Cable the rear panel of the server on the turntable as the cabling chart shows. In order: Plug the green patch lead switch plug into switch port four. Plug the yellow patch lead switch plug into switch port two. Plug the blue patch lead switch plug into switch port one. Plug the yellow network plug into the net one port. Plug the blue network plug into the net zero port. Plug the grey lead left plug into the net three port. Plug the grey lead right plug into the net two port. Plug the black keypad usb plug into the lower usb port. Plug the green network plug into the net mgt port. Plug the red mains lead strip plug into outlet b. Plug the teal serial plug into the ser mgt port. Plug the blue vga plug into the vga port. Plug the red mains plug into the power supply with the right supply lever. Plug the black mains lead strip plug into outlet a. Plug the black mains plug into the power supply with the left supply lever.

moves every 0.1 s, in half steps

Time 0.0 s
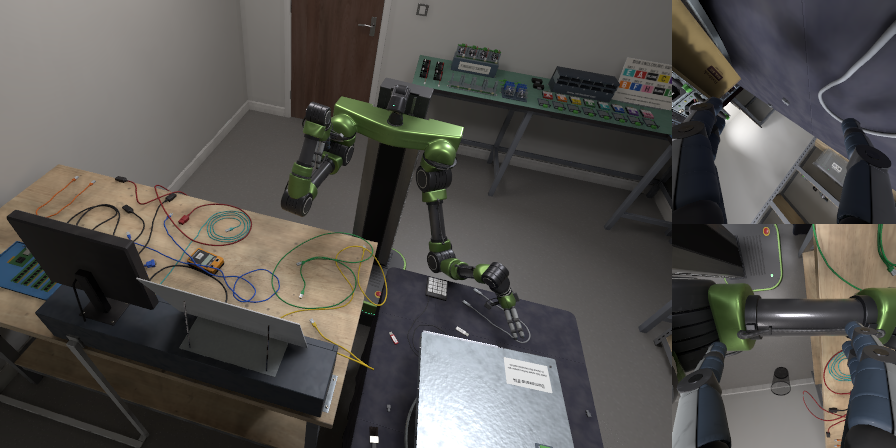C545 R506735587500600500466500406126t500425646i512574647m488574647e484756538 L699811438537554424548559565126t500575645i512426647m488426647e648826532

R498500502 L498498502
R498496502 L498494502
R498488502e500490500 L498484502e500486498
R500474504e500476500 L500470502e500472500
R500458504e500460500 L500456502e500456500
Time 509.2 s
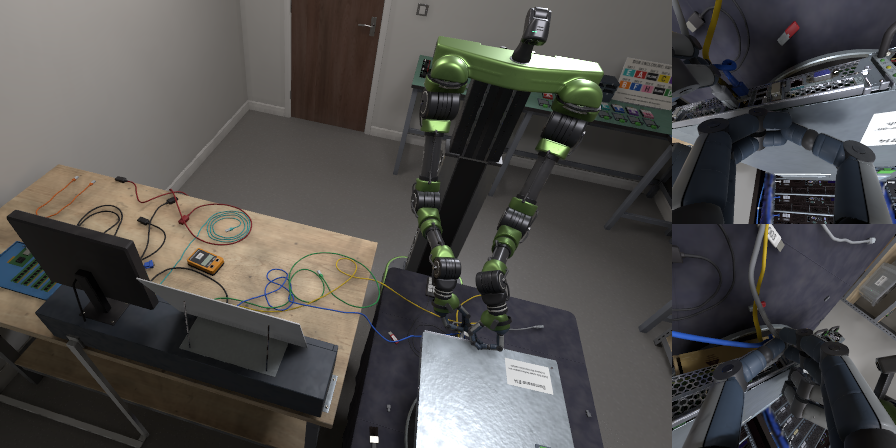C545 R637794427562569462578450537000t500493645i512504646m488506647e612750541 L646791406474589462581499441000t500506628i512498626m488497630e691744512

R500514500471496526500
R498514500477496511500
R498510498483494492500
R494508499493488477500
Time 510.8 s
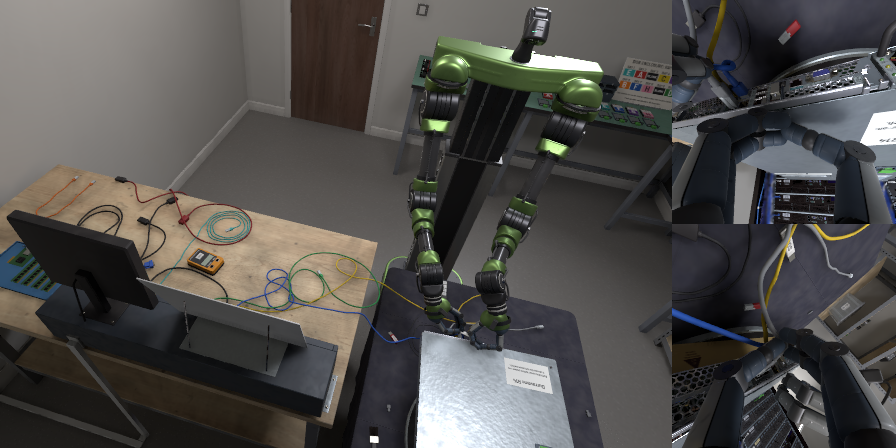C545 R634797427576559474560449562000t500493645i512504646m488506646e608748539 L645791406473589462581499441000t500506628i512498626m488497630e691744511

R494500499501496506500
R496498499504500514500
hold
hold
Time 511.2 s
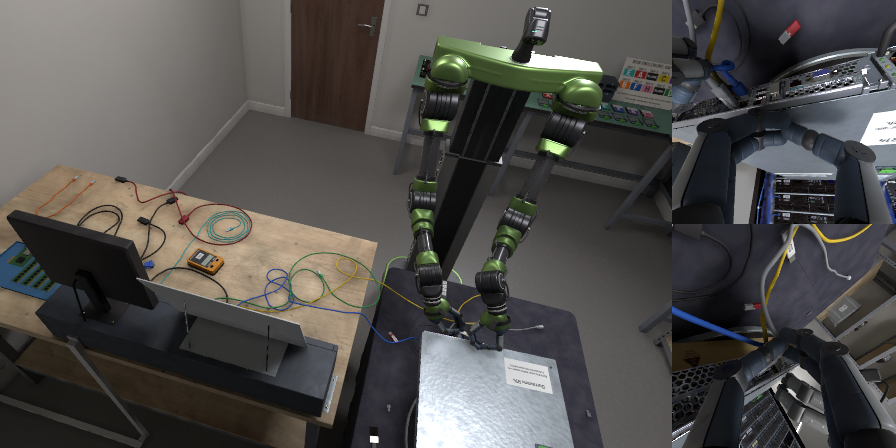C545 R634797427575561476560450562000t500493645i512504646m488506646e608748538 L645791406473589462581499441000t500506628i512497626m488497630e691744511

hold
hold
hold
R496500499
Lt500499500
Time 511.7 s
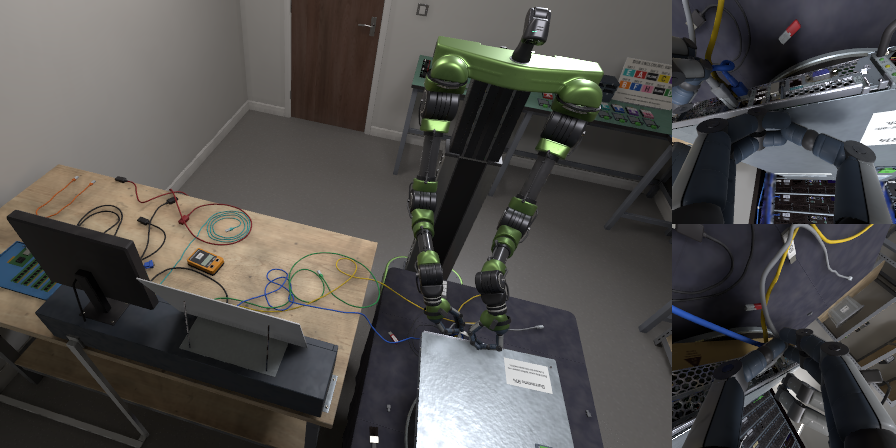C545 R634797427575562476561451562000t500493645i512504646m488506646e608748538 L645791406473589462581499441000t500506628i512497626m488497630e691744511

R494500499
R494500497
hold
R495500495 Li500500504
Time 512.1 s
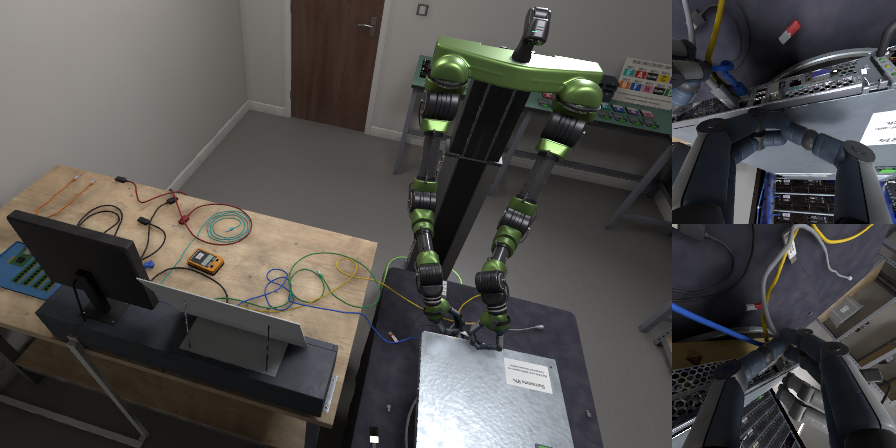C545 R633796427575562476561451562000t500493645i512504646m488506646e608748538 L645791406473589462581499441000t500506628i512497626m488497630e691744511

R495500495
R495500495
hold
hold
R493500493
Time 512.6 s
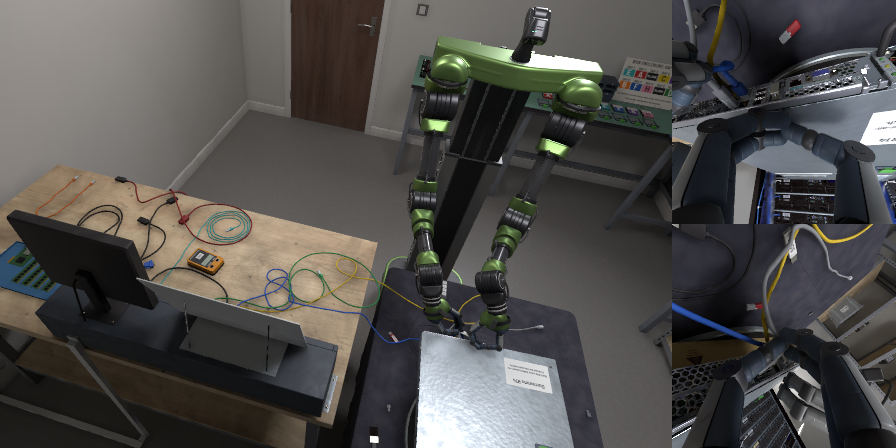C545 R633796427575562476561450562000t500493645i512504646m488506646e608748537 L645790406473588462581499441000t500506628i512497627m488497630e691744511

R493500489
R492500485
R492500483
R492500483 Li500500503
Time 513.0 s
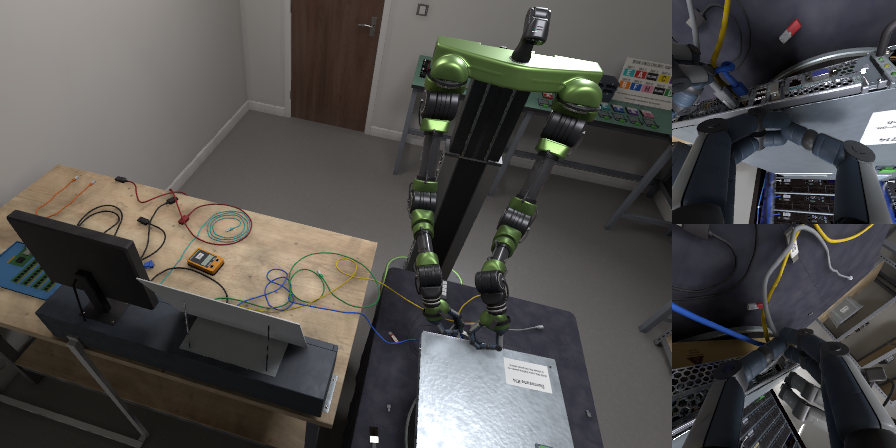C545 R632797426575562476561450562000t500493645i512504647m488506646e607747536 L645790406473588462581499441000t500506628i512497627m488497630e691743511

R494498481 L512518502
R494498481
hold
R496498482 Lt500499500
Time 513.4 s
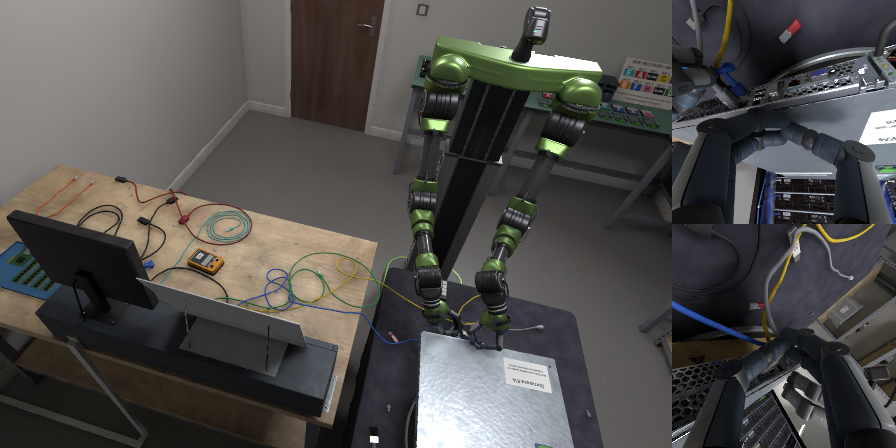C545 R632797425575562477560450562000t500494645i512505647m488507646e607746534 L645790406473588462581499441000t500506628i512497627m488497630e691743511

hold
hold
R496496484
Rt500519489 Lt500499500
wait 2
R499496490
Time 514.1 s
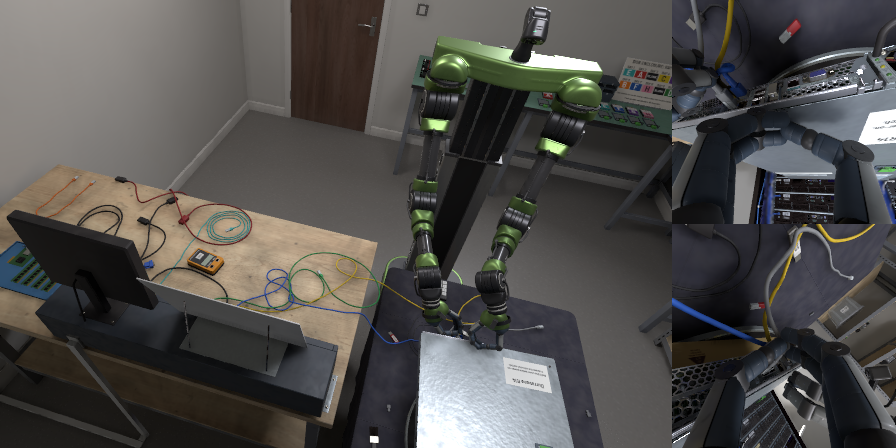C545 R632797425575562477560450562000t500495645i512505647m488507646e607746534 L645790406473588462581499441000t500505629i512497628m488497630e691743511

R499496494 L508520501
R500496498
R502498500
R502498500498500500500
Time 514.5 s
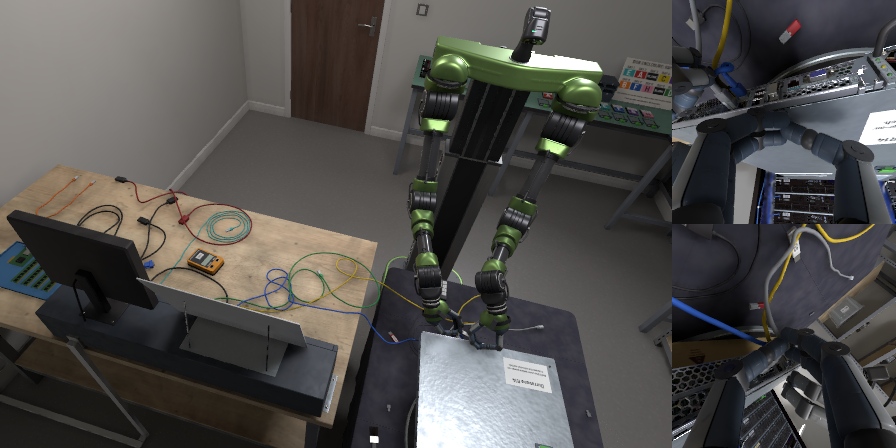C545 R632797426575562476561450562000t500494645i512505647m488507646e607747535 L645790406473588462581499441000t500505629i512497627m488497630e691743511

R502498500
L508518501
hold
Lt500498499
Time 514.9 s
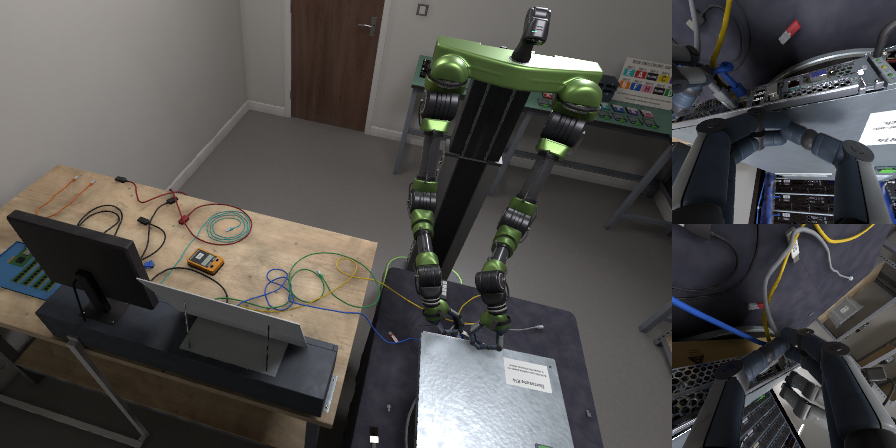C545 R632797426575562476561450562000t500494645i512505647m488507646e607747536 L645790406473589462581499441000t500505628i512497627m488497630e691744511

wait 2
R500498496502500500500 L508518501t500499500
R500496498 L510518501
R500494498504500500500
R500494498506500499500
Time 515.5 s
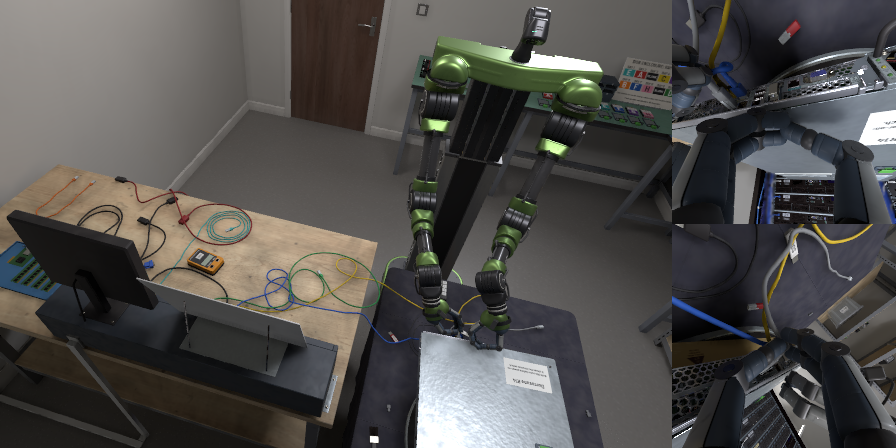C545 R632796426575562477560450562000t500494645i512505647m488507646e607747536 L645790406473589462581499441000t500505629i512497627m488497630e691744511

R497494494
R497496492
R497498490
R497498490
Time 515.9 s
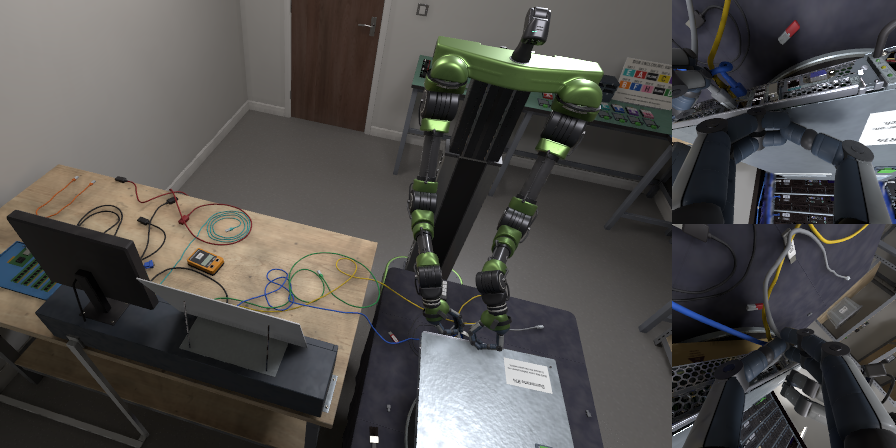C545 R632796426575562479560448561000t500494645i512505647m488507646e607746534 L645790406473589462581499441000t500505629i512497627m488497630e691744511

R497498490
R497498488
hold
hold
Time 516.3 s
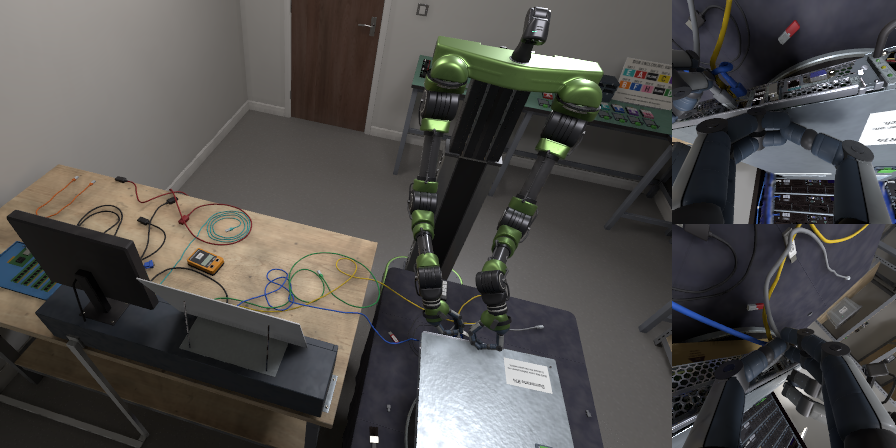C545 R632796425575562479560448561000t500494645i512505647m488507646e607746534 L645790406473589462581499441000t500505629i512497627m488497630e691744511

R497496490498502500500
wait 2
R497498492
hold
Lt500498499
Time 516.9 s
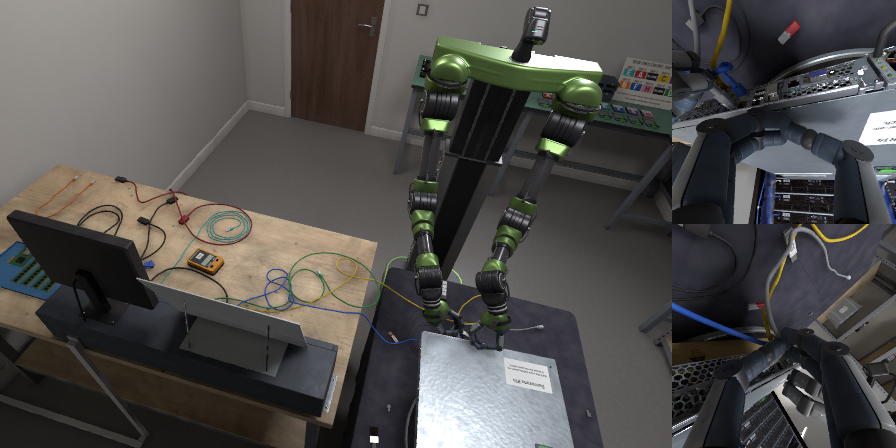C545 R632796425575562479560448561000t500494645i512505647m488507646e607746534 L645790406473589462581499441000t500505628i512497627m488497630e691744511

R497498490 L508518503
R497498488 L510518503
R496496484 Lt500498500
R496496482
R496496480
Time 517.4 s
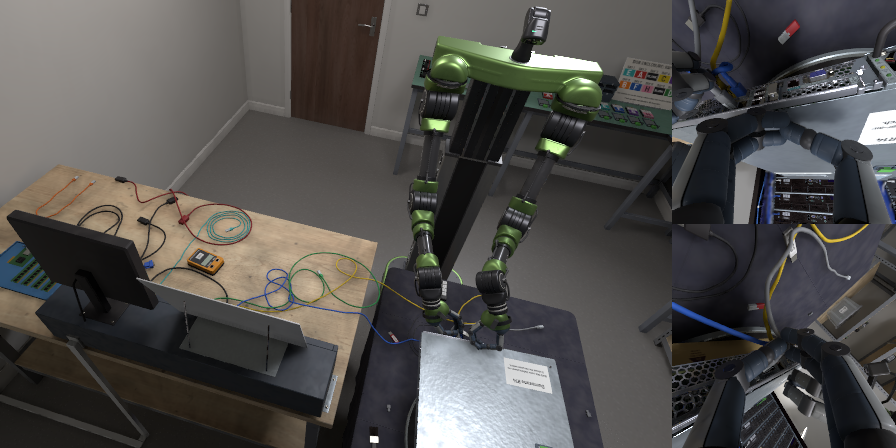C545 R632796425575562479560448560000t500495645i512505647m488507646e607745533 L645790406473588462581499441000t500505629i512497627m488497631e691744511

R496496480
R496496482 Lt500499499
hold
hold
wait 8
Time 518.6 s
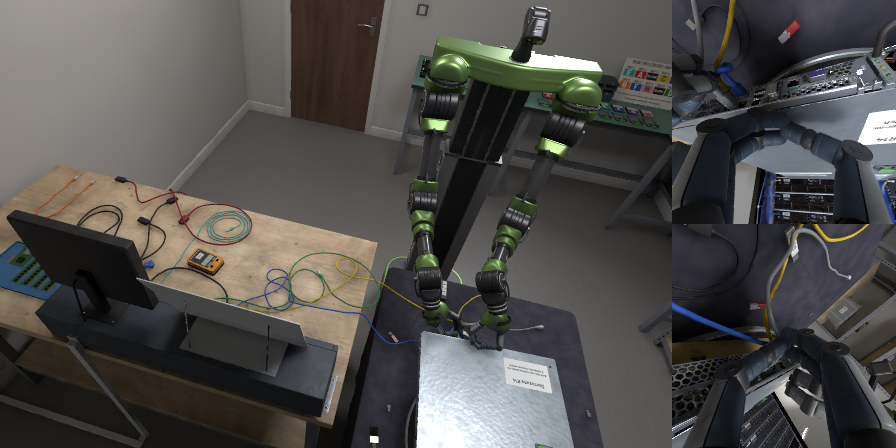C545 R632796424575562479560447560000t500495645i512505647m488507646e607745532 L645790406473588462581499441000t500505629i512496627m488496631e691744511

hold
hold
hold
hold
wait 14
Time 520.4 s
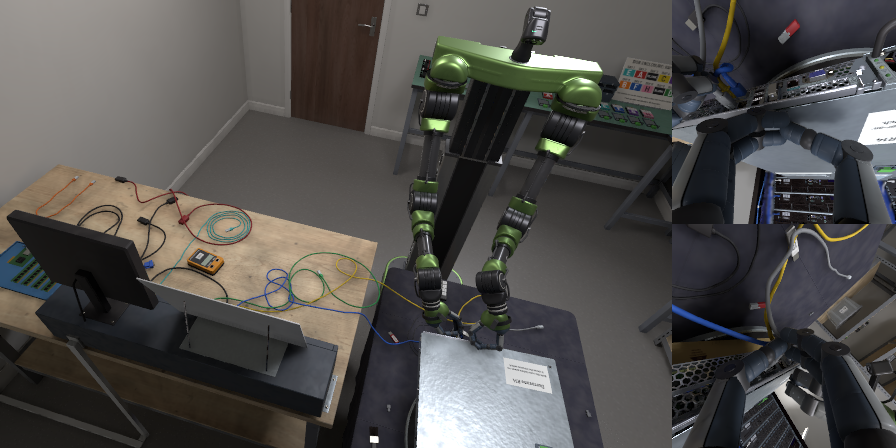C545 R632796424575562479560448560000t500495645i512504646m488507646e607745532 L645790406473588462581499441000t500505629i512497627m488496631e691744511

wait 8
Lt500498499
hold
hold
hold
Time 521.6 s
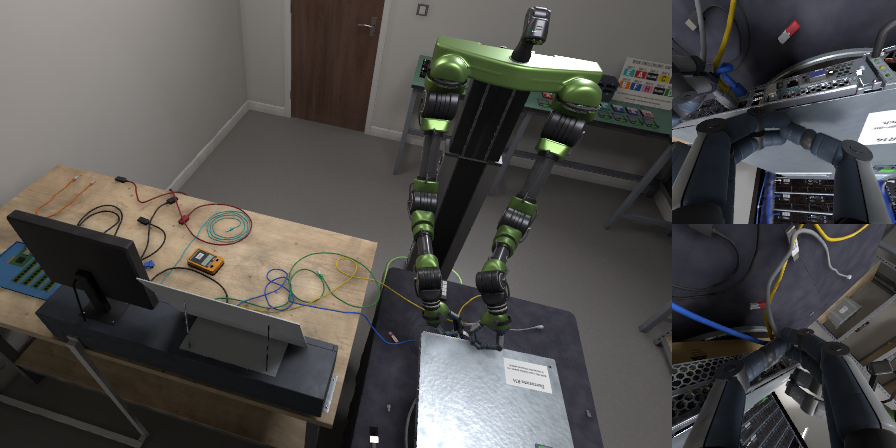C545 R632796424575562479560448560000t500495645i512505647m488507646e607745532 L645790406473588462581499441000t500505629i512497627m488496631e691744511

hold
hold
hold
hold
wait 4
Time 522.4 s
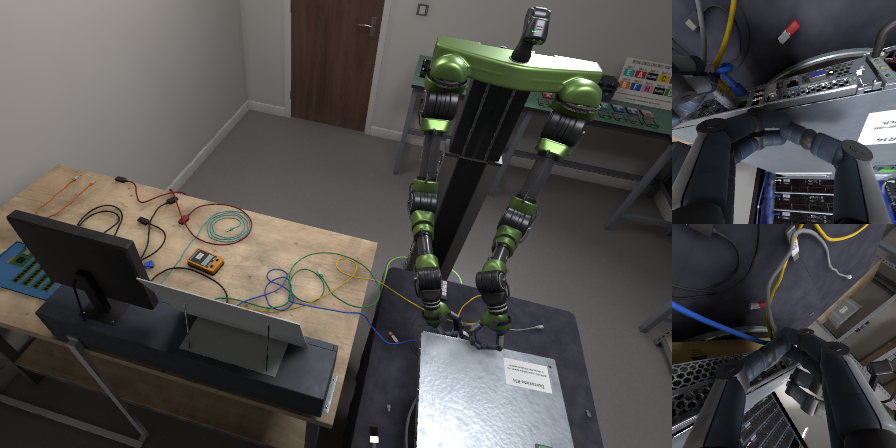C545 R631796424575562479560448560000t500495645i512505647m488508646e607745532 L645790406473588462581499441000t500505629i512497627m488496631e691744511

hold
hold
hold
hold
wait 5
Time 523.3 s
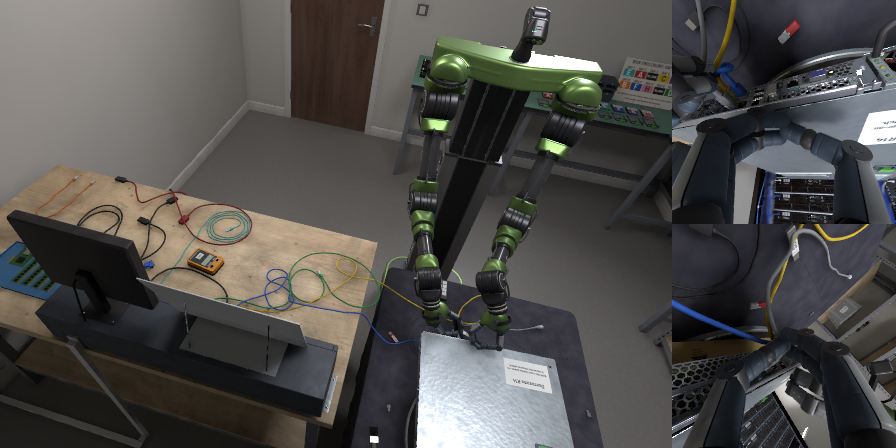C545 R631796424575562479560448560000t500495645i512505647m488508646e607745532 L645790406473588462581499441000t500505629i512497627m488496631e691744511

hold
hold
hold
hold
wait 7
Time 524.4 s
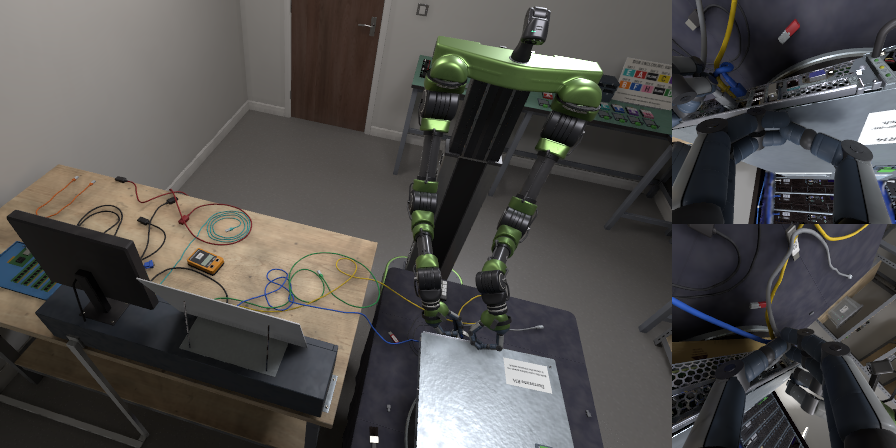C545 R631796424575562479560448560000t500495645i512505647m488508646e607745532 L645790406473588462581499441000t500505629i512497627m488496631e691744511

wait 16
R501494488
R502492488
hold
R502490488
R502490486 Lt500499500
hold
R502490484
R502492482
hold
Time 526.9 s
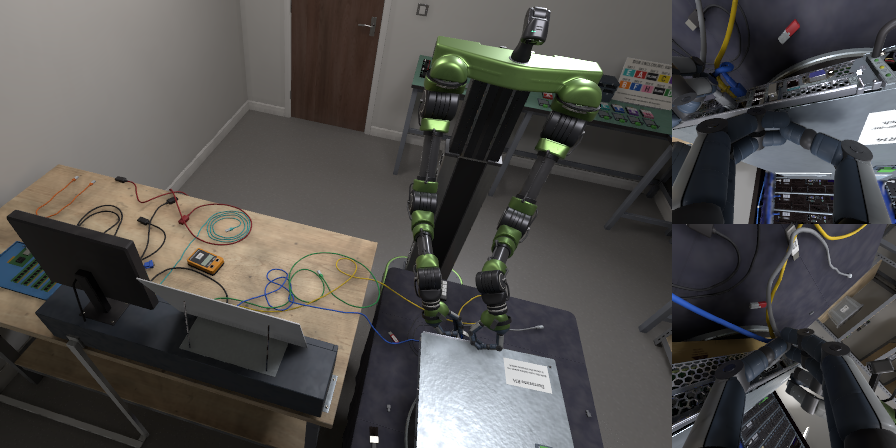C545 R631796424575562479561447560000t500495645i512505647m488508647e607745532 L645790406473588462581499441000t500505629i512497627m488496631e691744511

hold
hold
hold
hold
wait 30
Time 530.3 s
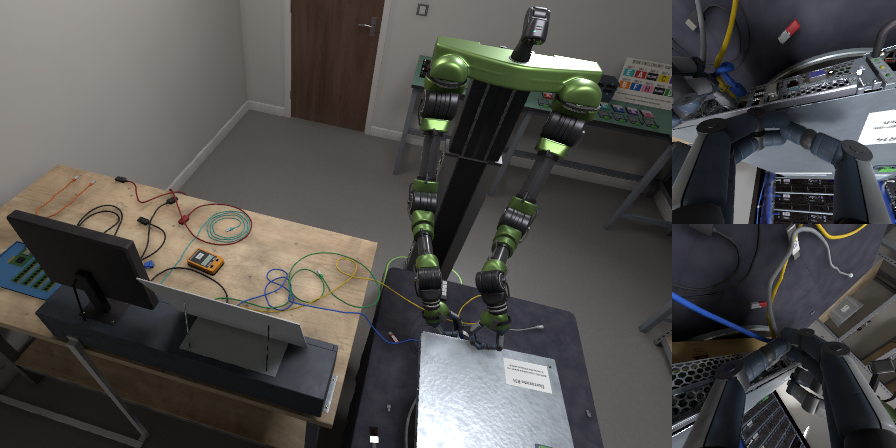C545 R631796424575562478561448559000t500495645i512505647m488508647e607745532 L645790406473588462581499441000t500505629i512497628m488496631e691744511

hold
hold
hold
hold
hold
hold
hold
hold
hold
hold
hold
hold
hold
hold
hold
hold
hold
hold
hold
hold
hold
hold
hold
hold
hold
hold
R502490484
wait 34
Lt500498499
hold
hold
hold
hold
hold
hold
hold
R500490484
R498490484
R498492484
R498492482
hold
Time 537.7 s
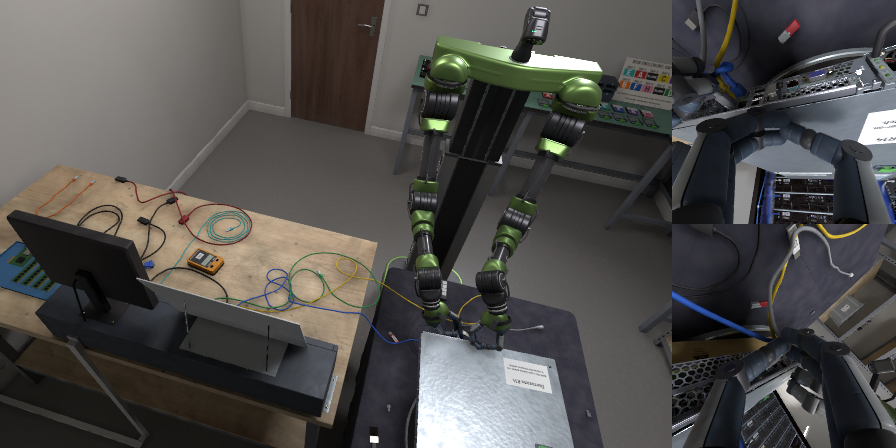C545 R631796424575562478561448559000t500495645i512505647m488508647e607745532 L645790406473588462581499441000t500505629i512496628m488496631e691744511

R498490480
hold
hold
hold
hold
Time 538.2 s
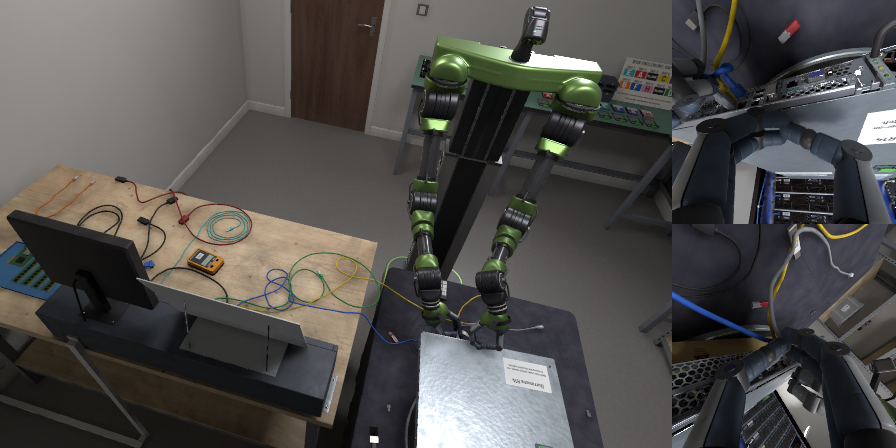C545 R631796424575562478561448559000t500495645i512505647m488508647e607745532 L645790406473588462581499441000t500505629i512496628m488496631e691744511

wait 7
R502492486
R503492490 L510520503
R503492492 L508520503
R503492496
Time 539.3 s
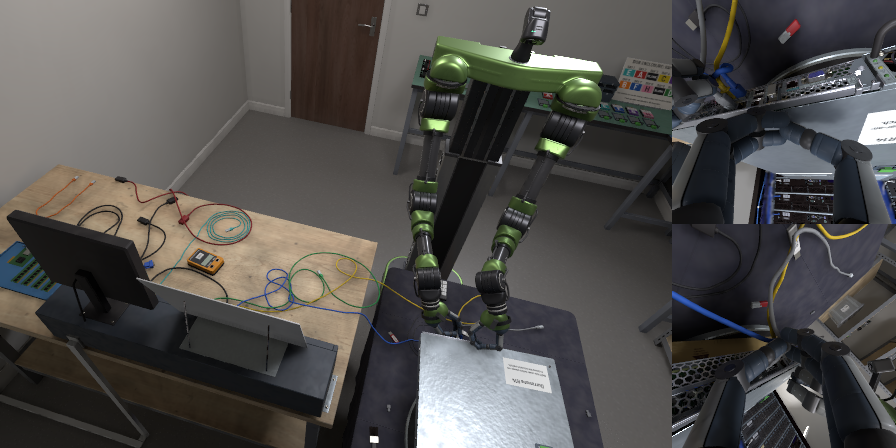C545 R631796424575562478561448560000t500495645i512505647m488507647e607745532 L645790406473588462581499441000t500504629i512497627m488496631e691744511

R506494499 L506518503
R506494501
hold
hold
